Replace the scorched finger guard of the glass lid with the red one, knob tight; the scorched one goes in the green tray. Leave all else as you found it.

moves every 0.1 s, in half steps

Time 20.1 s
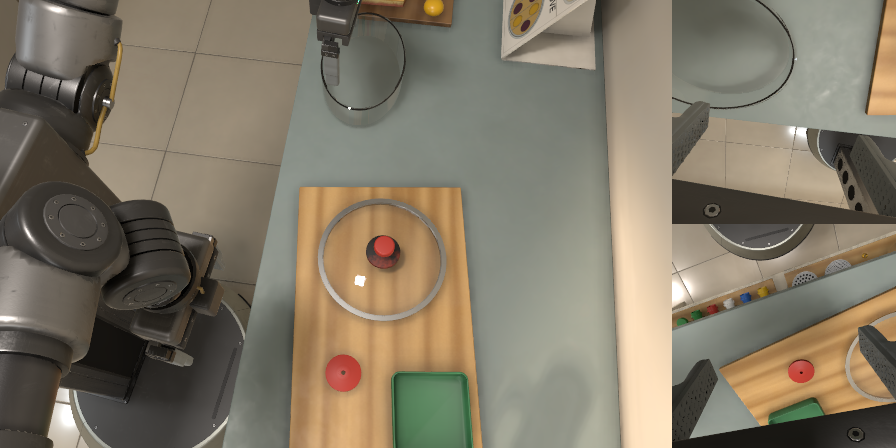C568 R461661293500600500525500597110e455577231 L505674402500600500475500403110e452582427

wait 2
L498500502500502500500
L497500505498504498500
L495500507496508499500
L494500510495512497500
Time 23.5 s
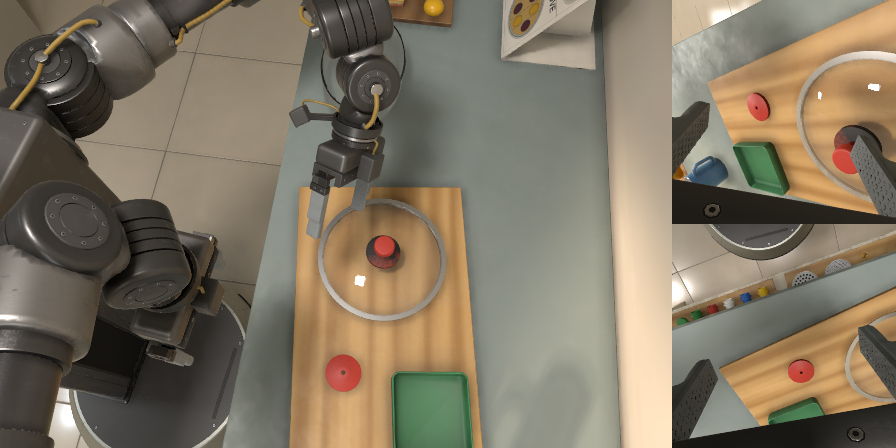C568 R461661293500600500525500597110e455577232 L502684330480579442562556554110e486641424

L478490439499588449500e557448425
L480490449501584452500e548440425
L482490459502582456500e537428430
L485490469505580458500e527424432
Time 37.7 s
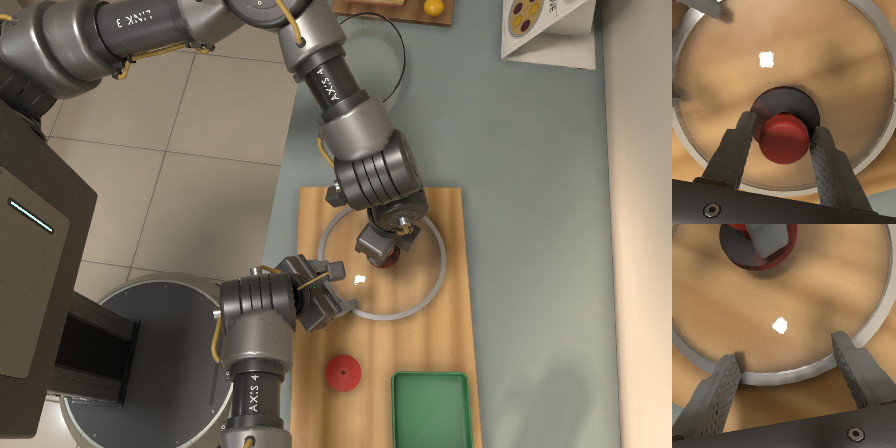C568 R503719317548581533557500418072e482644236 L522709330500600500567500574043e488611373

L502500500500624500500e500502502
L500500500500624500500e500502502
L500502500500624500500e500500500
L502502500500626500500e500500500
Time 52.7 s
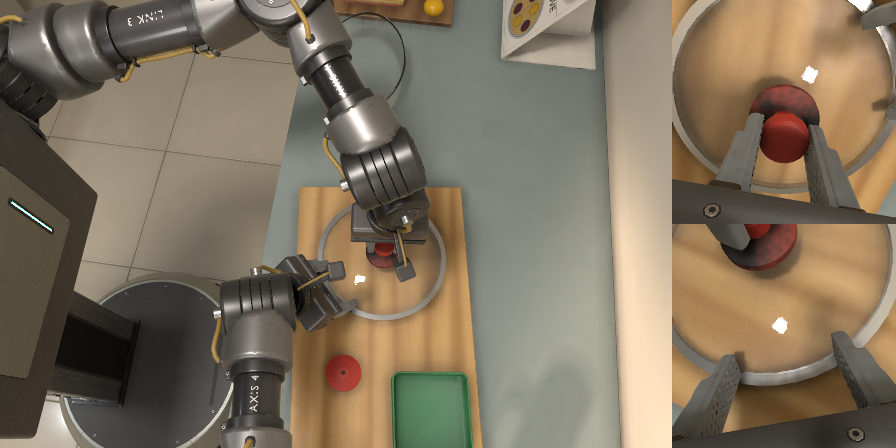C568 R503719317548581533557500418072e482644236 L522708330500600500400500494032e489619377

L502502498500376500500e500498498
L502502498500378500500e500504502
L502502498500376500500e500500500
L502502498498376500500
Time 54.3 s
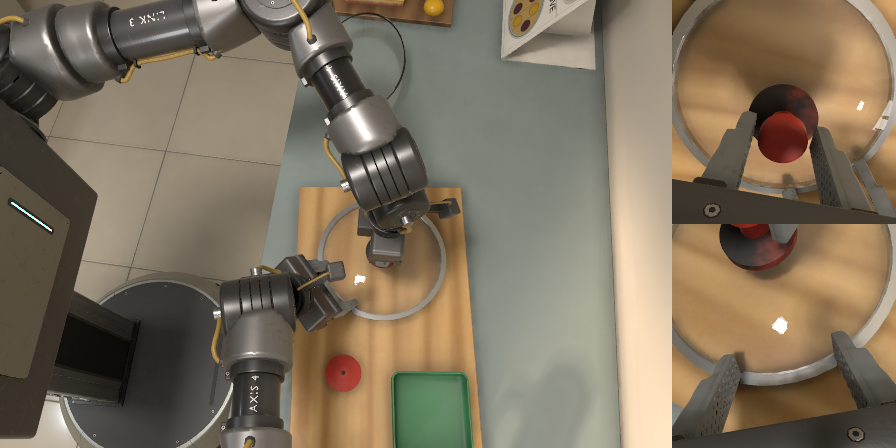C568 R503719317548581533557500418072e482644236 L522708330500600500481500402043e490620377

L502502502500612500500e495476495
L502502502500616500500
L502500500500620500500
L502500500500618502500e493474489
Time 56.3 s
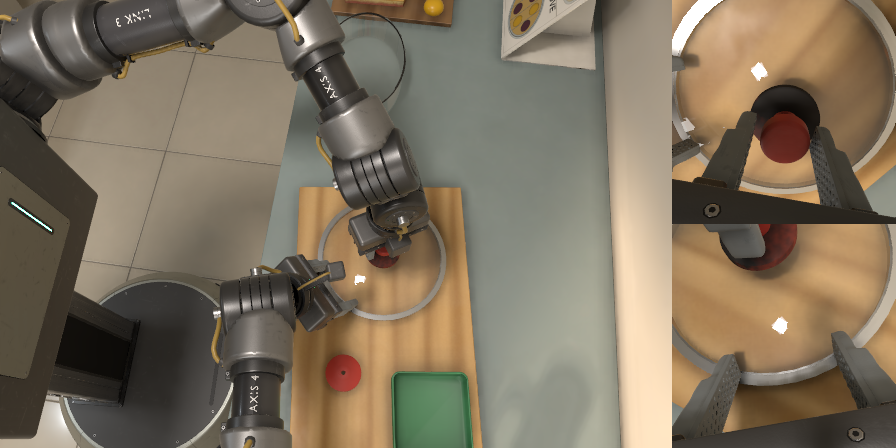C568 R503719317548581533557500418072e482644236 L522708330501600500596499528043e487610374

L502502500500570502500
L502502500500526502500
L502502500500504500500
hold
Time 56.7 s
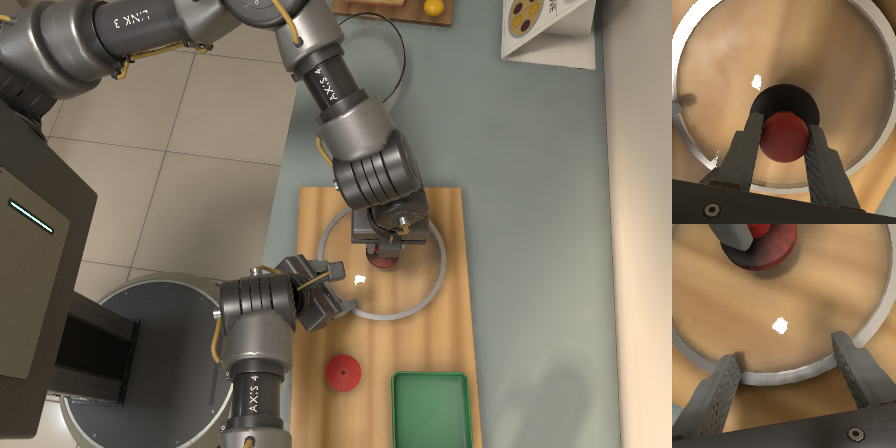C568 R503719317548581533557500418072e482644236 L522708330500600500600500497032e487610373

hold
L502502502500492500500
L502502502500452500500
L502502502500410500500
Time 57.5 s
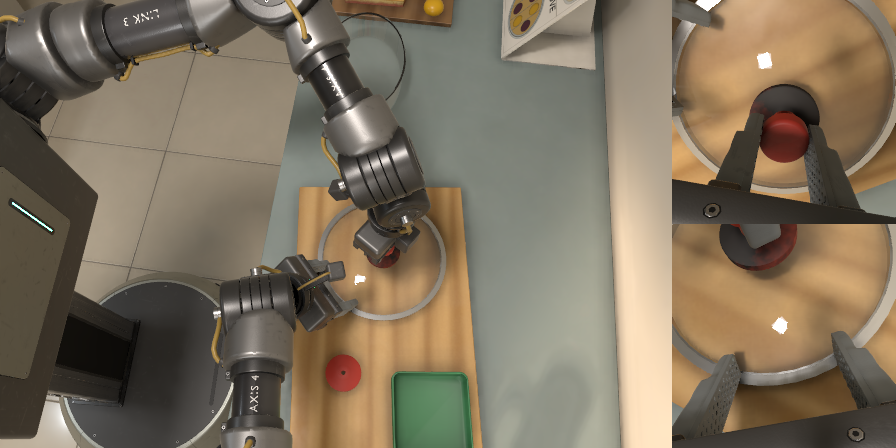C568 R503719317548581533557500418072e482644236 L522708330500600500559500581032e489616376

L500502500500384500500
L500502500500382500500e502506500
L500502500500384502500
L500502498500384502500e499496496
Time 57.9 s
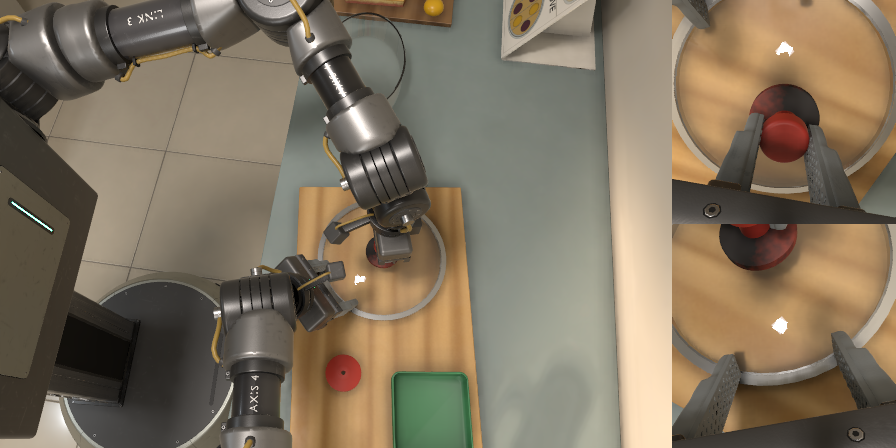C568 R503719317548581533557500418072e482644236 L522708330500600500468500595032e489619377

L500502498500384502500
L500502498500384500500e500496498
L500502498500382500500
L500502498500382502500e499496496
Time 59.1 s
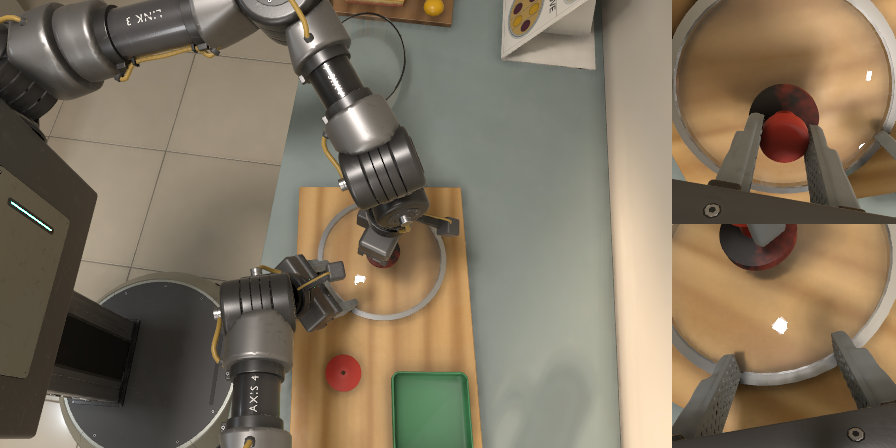C568 R503719317548581533557500418072e482644236 L522708330500600501463501407032e489619377

L504500499498428500500
L502496500498472500500
L502492500
L502490500
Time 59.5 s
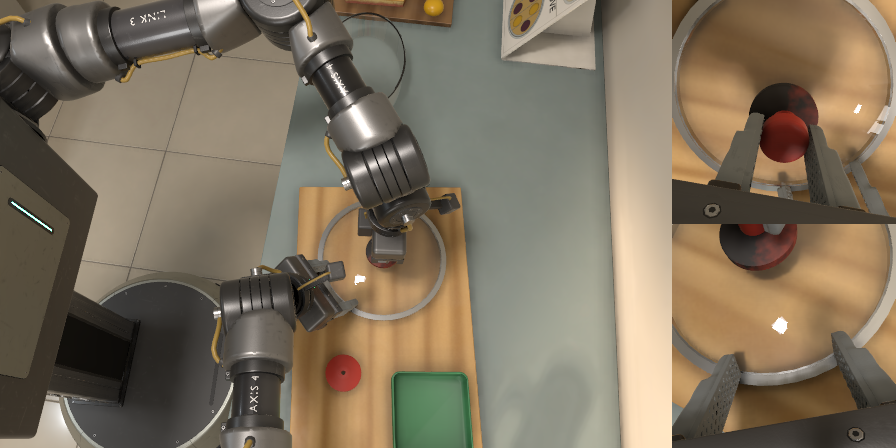C568 R503719317548581533557500418072e482644236 L522707330500600500494500400032e490620378

hold
hold
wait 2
L504500499
L504500501
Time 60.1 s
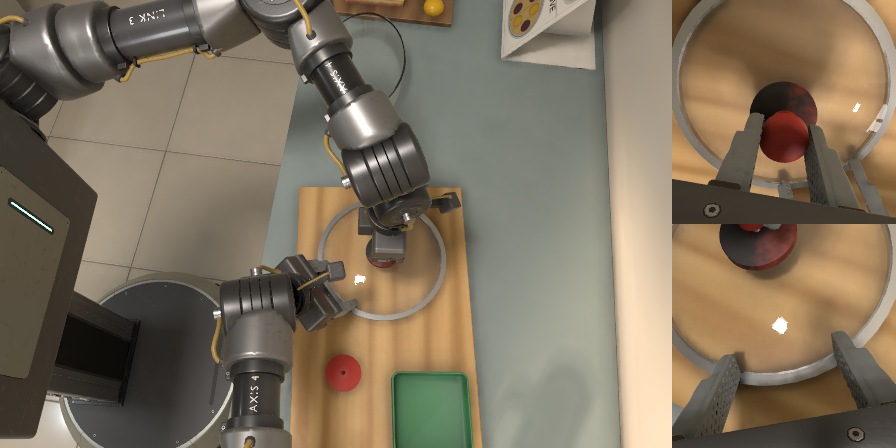C568 R503719317548581533557500418072e482644236 L522706330500600500494500400032e490620378

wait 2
L504500499
hold
R500512498498500502506 L504498499
R500504498 L504488499e496484501
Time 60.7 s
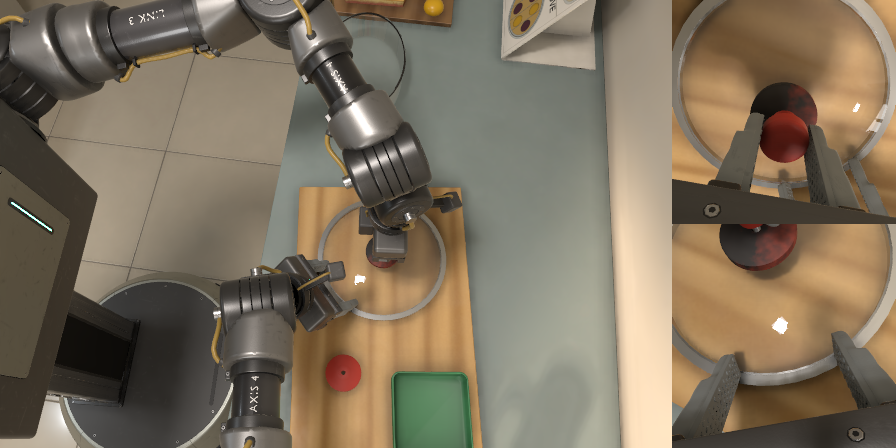C568 R503719317547581534557500418077e482644236 L522706330500600500494500400032e489620378

R500492500 L503476505e492468502
R507476503 L501474531e488462521
R512462509 L502478561e485468549
R520462516 L503488583
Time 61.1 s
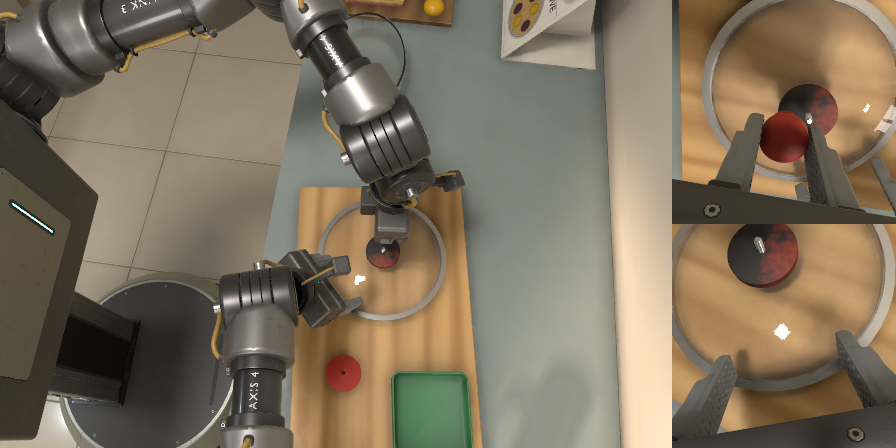C568 R505713318547582533557500418078e482640237 L523701338500600500494500400032e487613383

R528470524 L505496591
R539476528 L507500593
R543480527 L505500595
R543480527 L504500598
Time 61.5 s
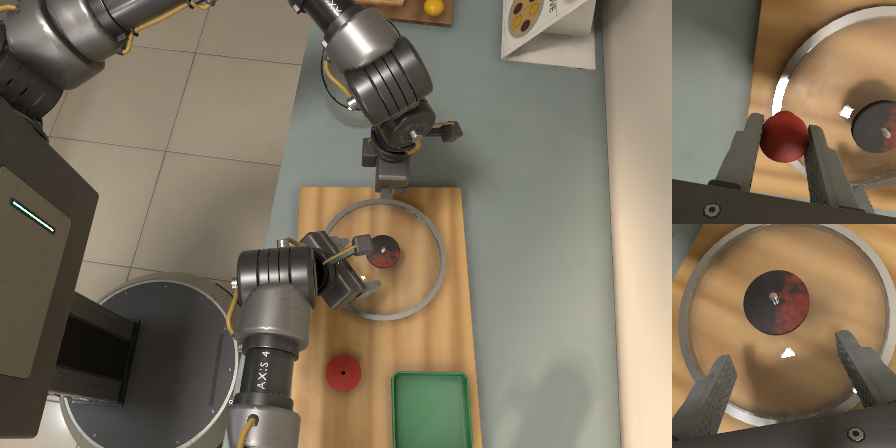C568 R513709323547582533557500418078e482637241 L524701358500600500494500400032e483613398

R542482529 L504500596e474496564
R542486529 L504500579e478494546
R541492527 L503500557
R533496519 L502500528
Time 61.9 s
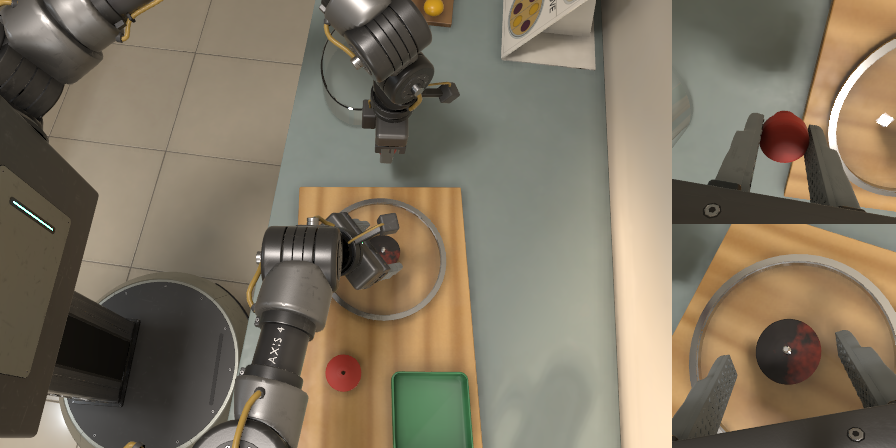C568 R522706330547582533557500418078e482635247 L524701373500600500494500400032e478613408

R524500513
R512500506 L500498500
hold
hold
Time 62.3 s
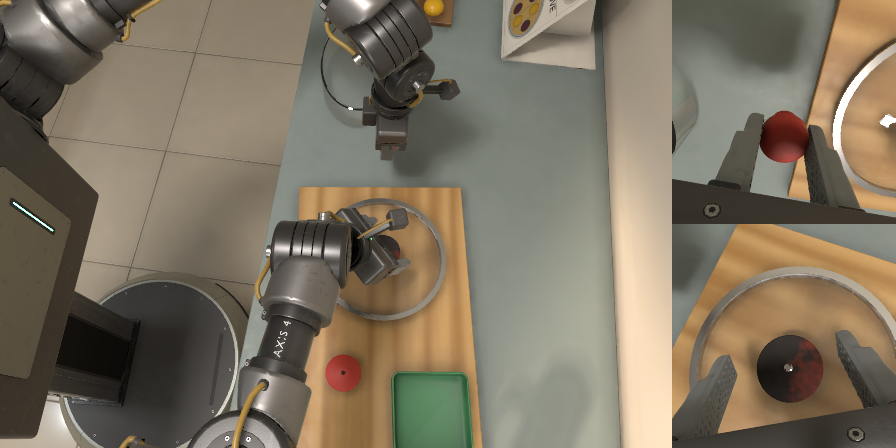C568 R524706331547582533557500418078e481636249 L524701373500600500494500400032e478613409

hold
L500500498
R500500500
L498500498
L497500497
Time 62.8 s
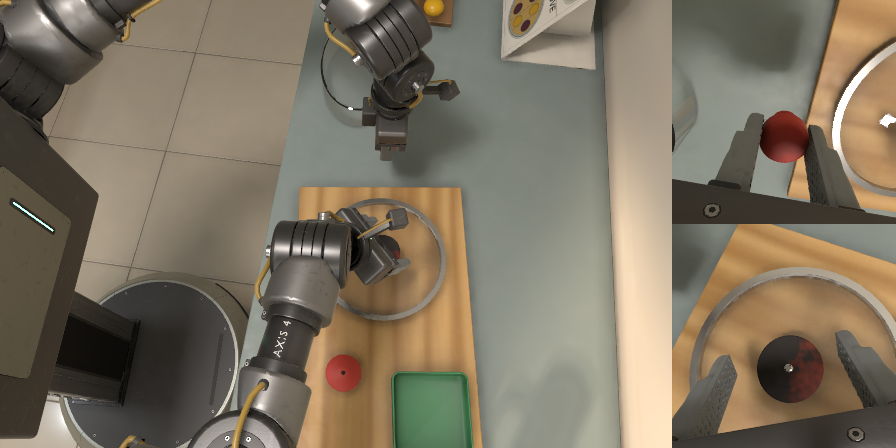C568 R524706331547582533557500418078e481636249 L524701373500600500494500400032e478613409

hold
hold
hold
R498524500
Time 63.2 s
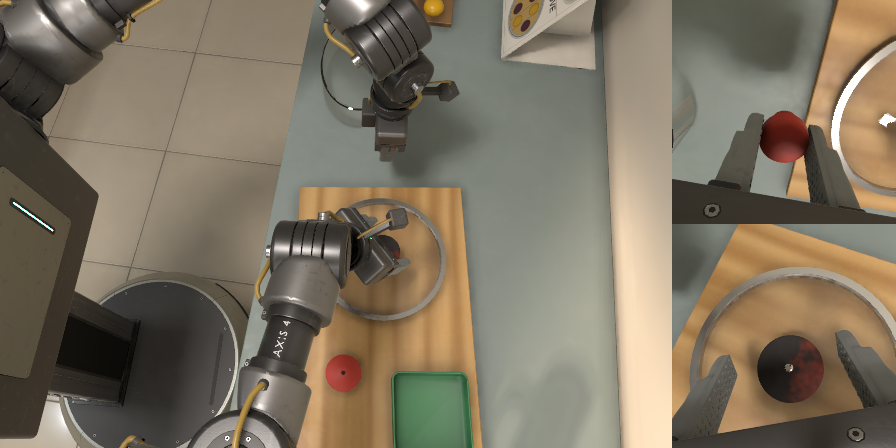C568 R524706331547582533557500418078e481636249 L524701373500600500494500400032e478613409

R498544498
R498538498
R502518498
R500506500
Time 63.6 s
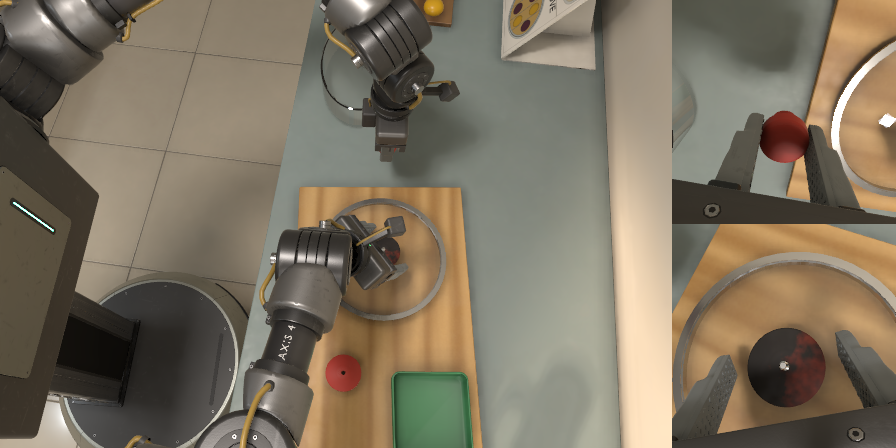C568 R524713331547582533557500418078e482640249 L524701373500600500494500400032e478613409

L498498500
hold
hold
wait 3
L500500502
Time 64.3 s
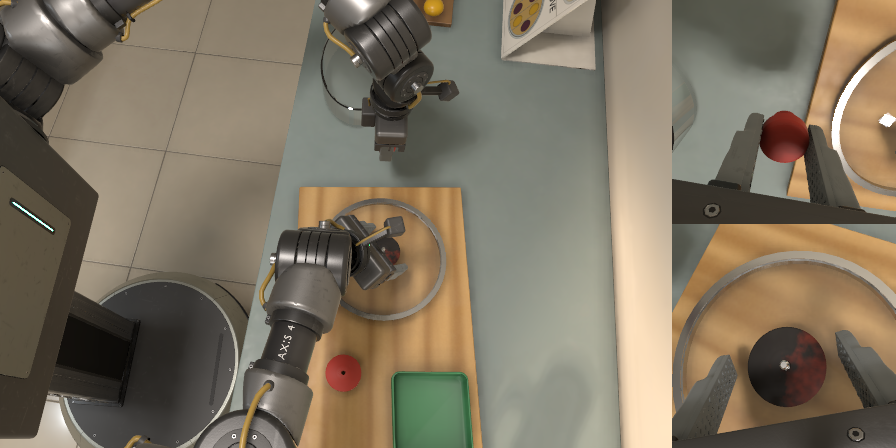C568 R524713331547582533557500418078e482641249 L524700373500600500494500400032e478613409

hold
hold
hold
R500500498500500500462
hold
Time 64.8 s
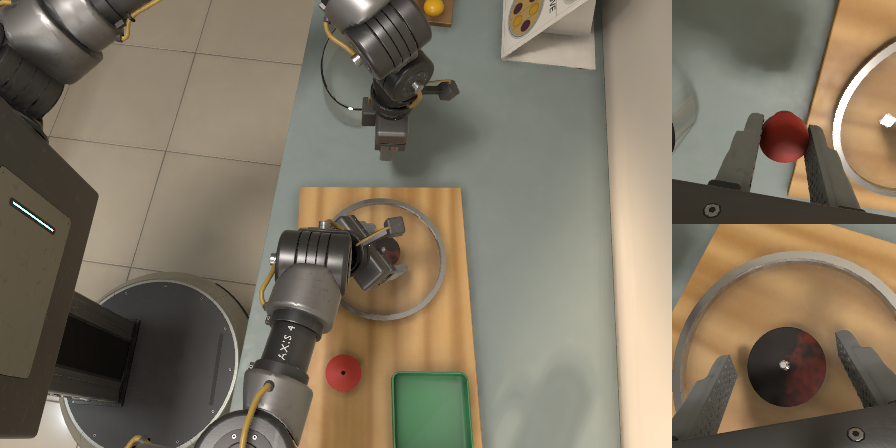C568 R524713331547582533557500418077e482641249 L524701373500600500494500400032e478613409

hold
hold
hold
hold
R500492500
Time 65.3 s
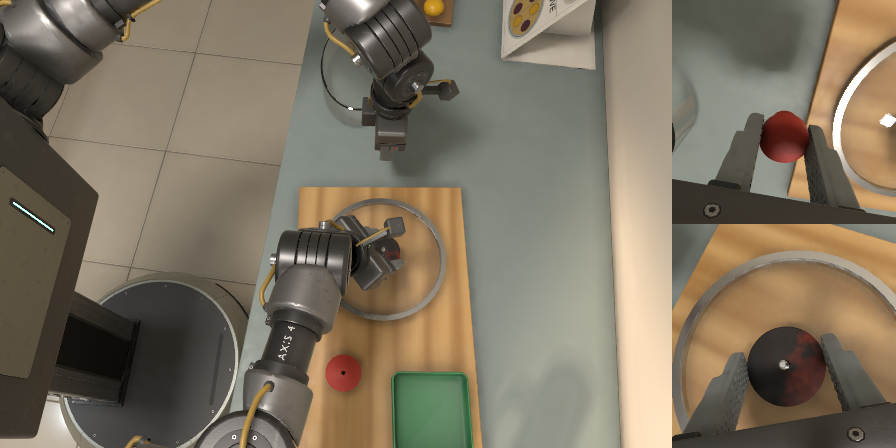C568 R524713331547582533557500418057e482641249 L524701373500600500494500400032e478613409

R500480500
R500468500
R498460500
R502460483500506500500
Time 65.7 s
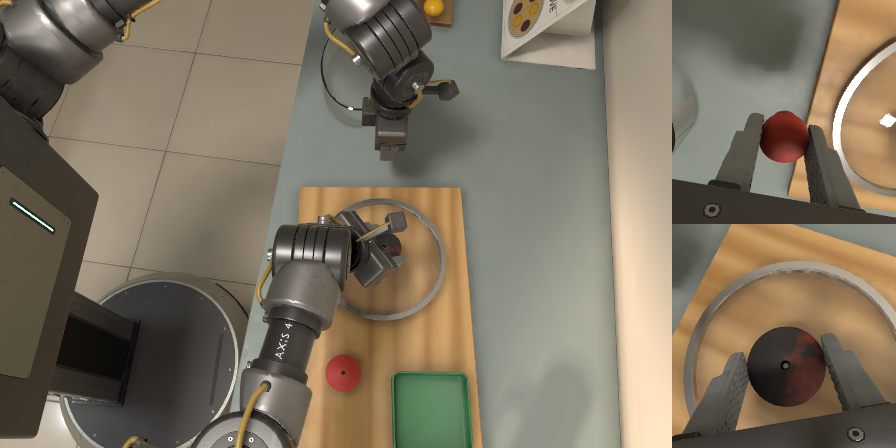C568 R524707331547582533557500418057e482637249 L524701373500600500494500400032e478613409

R510466453500512500500e501468467
R519476422500518500500 L500498498
R520490407500520500500
R522502399500520500500
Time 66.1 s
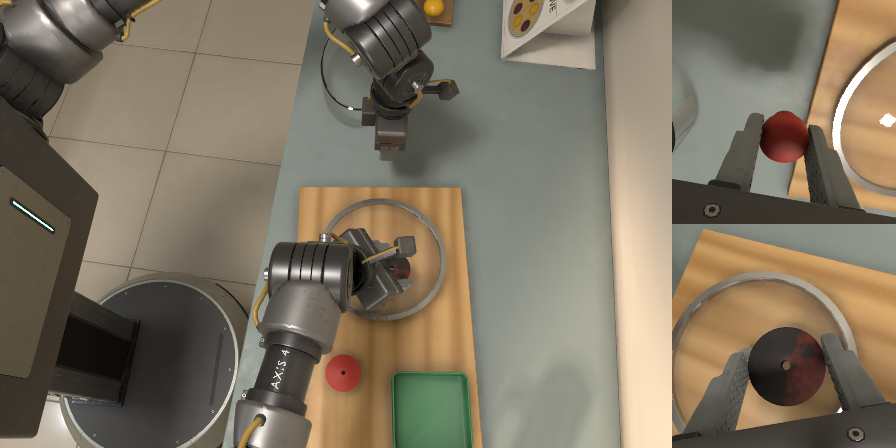C568 R527702317550582527547500412057e482632239 L524700373500600500494500400032e478613409

R522506392500522500500
R522508390498522500500
R522508392498522500500
R523508396500520500500
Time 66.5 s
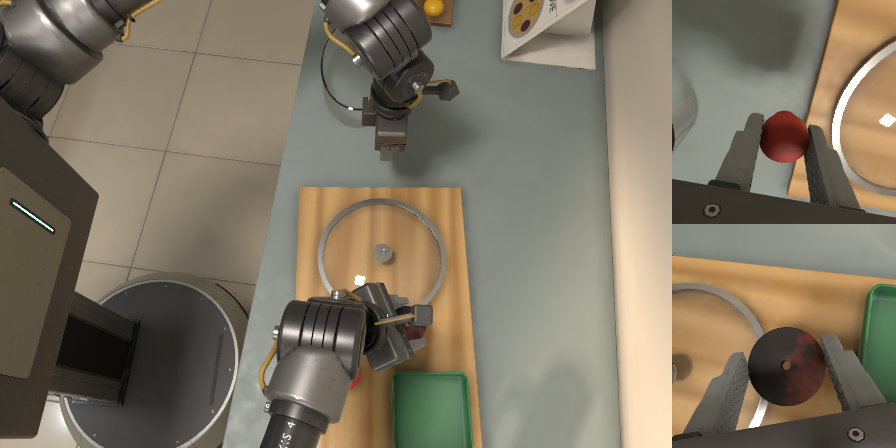C568 R532704295554582519533500406057e481633224 L524700373500600500494500400032e478613409

R522508400500518500500
R519512405500516500500
R517520412500514500500
R515528423500510500500
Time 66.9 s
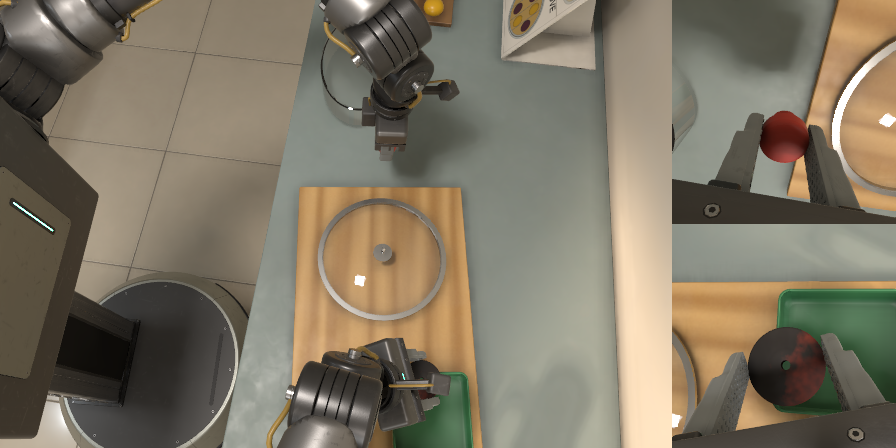C568 R536707275556582512521500402057e478635210 L524700373500600500494500400032e478613409

R513532440500506500500e487512460
R508524461e490510474
R502510483
hold
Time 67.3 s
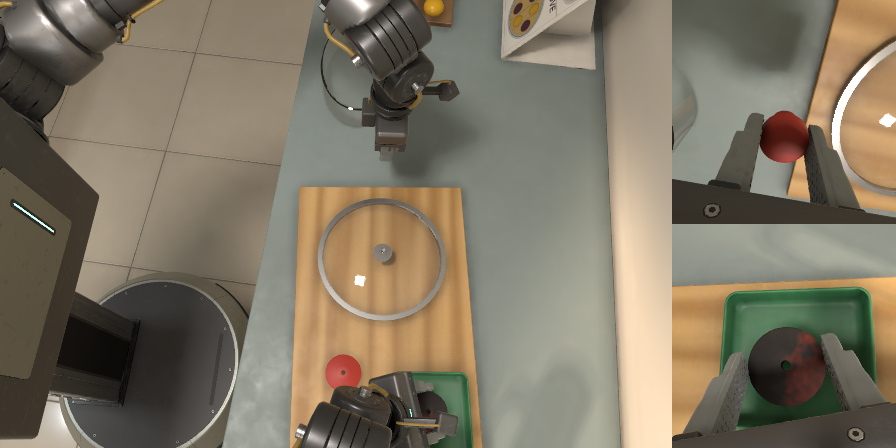C568 R538712266556582511519500402057e476638204 L524701373500600500494500400032e478613409

hold
hold
R506512499
R509524496
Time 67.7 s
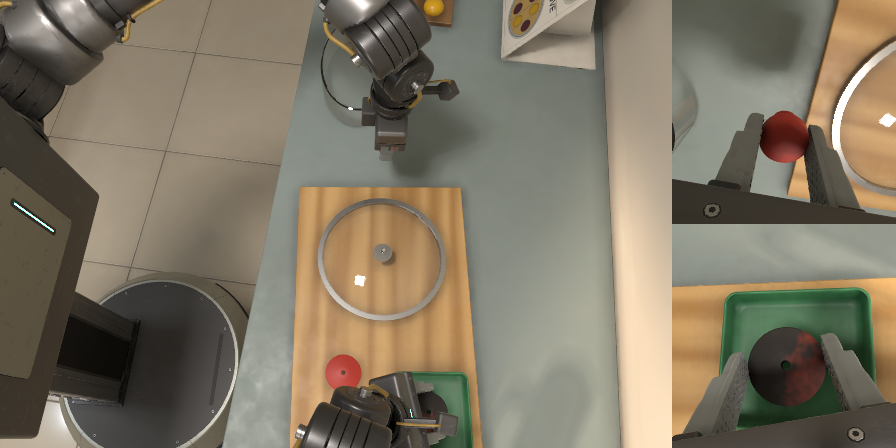C568 R539712266556582511519500402057e476638204 L524700373500600500494500400032e478613409

R507534496
R503534497
R500526500
R500514500
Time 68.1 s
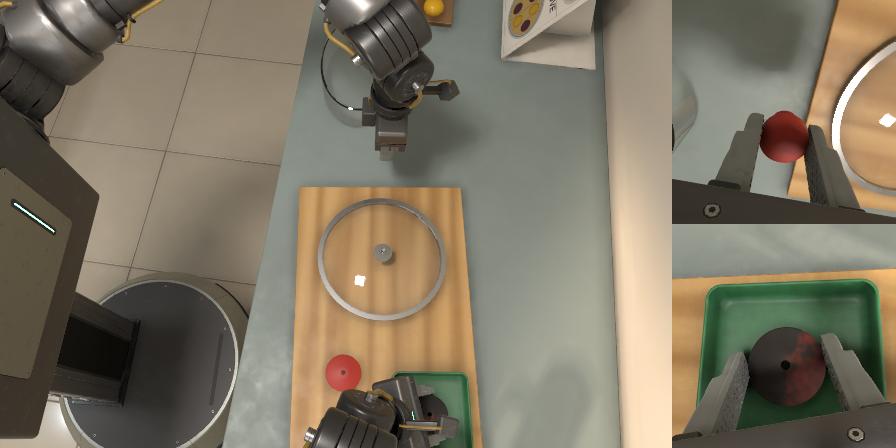C568 R540719265556582511519500402057e476643204 L524700373500600500494500400032e478613409

hold
hold
hold
R500500500500500500511
hold
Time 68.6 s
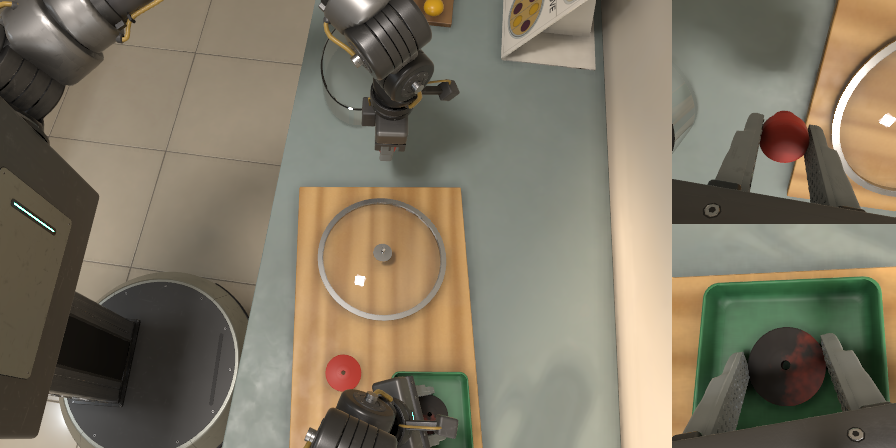C568 R540720265556582511519500402057e476643204 L524700373500600500494500400032e478613409

hold
hold
R498486500
R498460500
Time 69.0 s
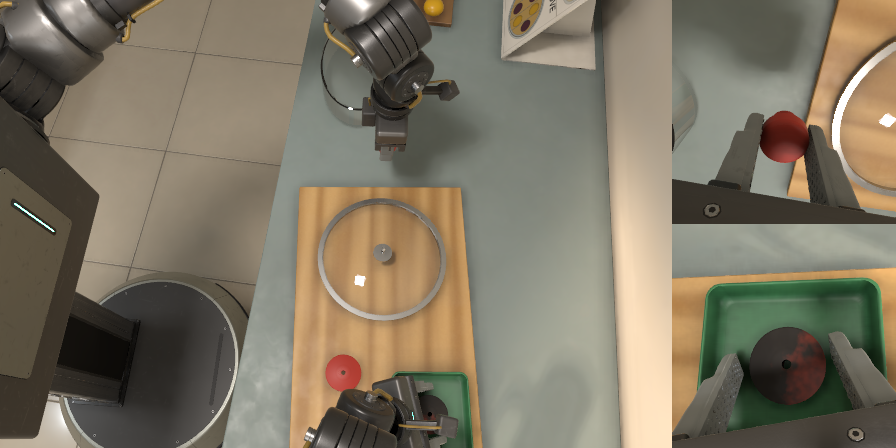C568 R540718265556582511519500402068e476643204 L524700373500600500494500400032e478613409

R483446508500498500500
R452452523500492500500
R423468538500486500510
R406486548500484500500e503482505
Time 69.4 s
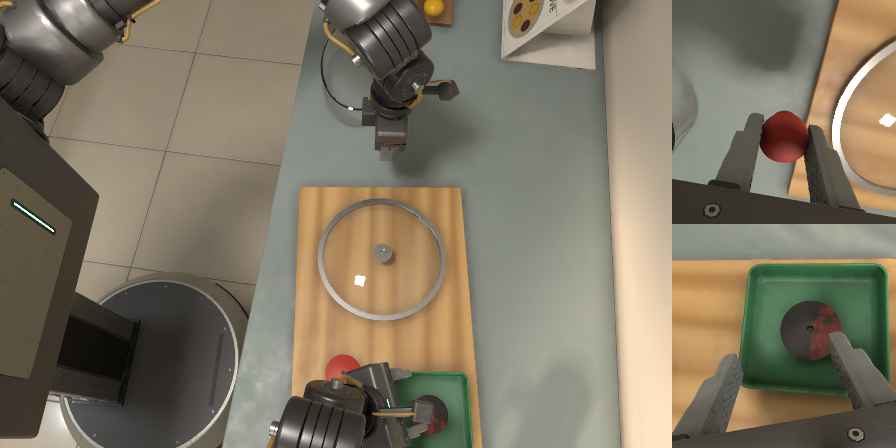C568 R529709271556582515525500403068e476637202 L524700373500600500494500400032e478613409

R401500551500484500500e508488517
R401506551500484500500e510492524
R413514543498488500500
R430518535498492502500
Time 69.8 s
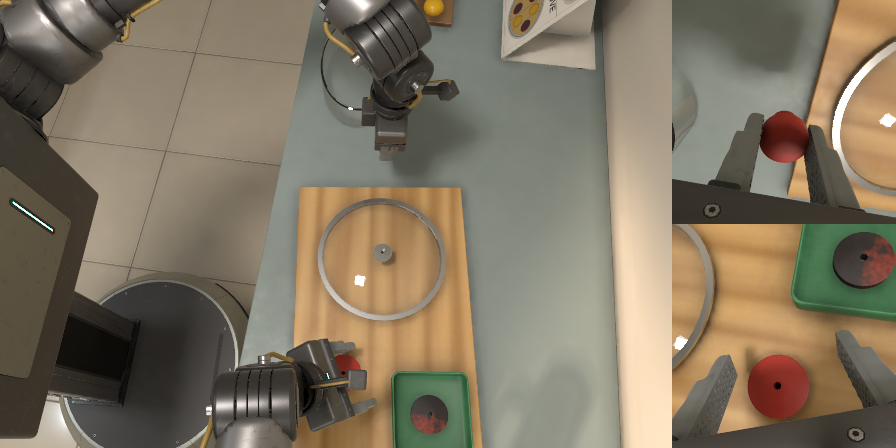C568 R509711280554582520535500406078e477635207 L524700373500600500494500400032e478613409

R454518523500496502500
R480510511
hold
R500500500
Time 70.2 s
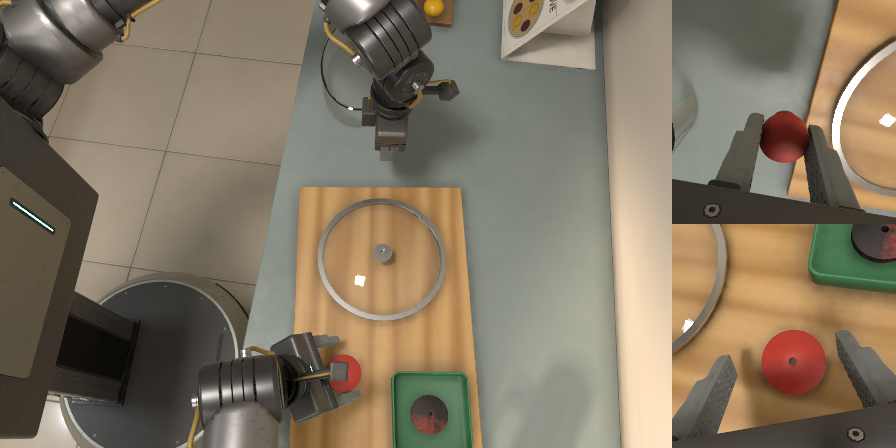C568 R505713282554582521536500407078e478636210 L524700373500600500494500400032e478612409

hold
R500506500
R504516499
R505528497
R505536497
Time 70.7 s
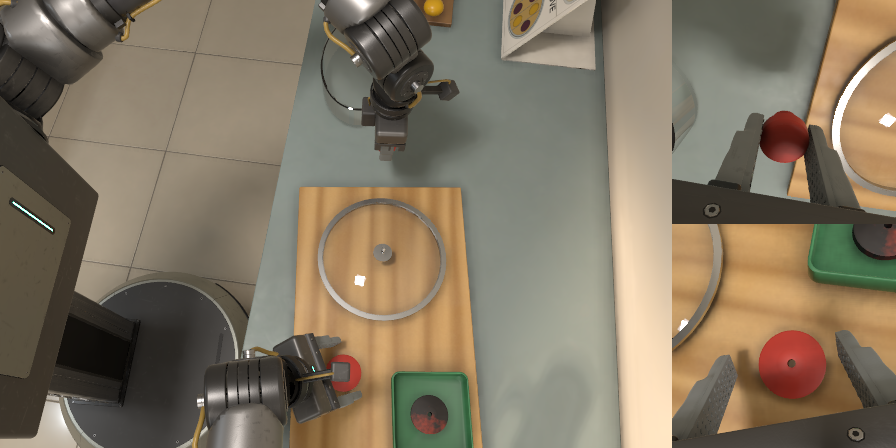C568 R506716282554582521536500407078e478639210 L524700373500600500494500400032e478612409

R503534497
R502522498
R500510500
R500502500
